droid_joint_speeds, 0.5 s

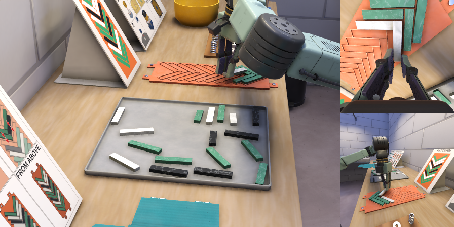R joints -36 109 74 118 72 90 -130, 608 -196 45, 11 -6 -99, -70 70 -12, 14. Torso joints 543. Base. Camera 564 1111 586, 13 -88 -46, -99 -15 1

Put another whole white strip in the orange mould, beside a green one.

[-0.01, -0.03, 0.05, 0.03, 0.04, -0.04, -0.03, 1.00, 0.000, 0.000, 0.000, 0.000]
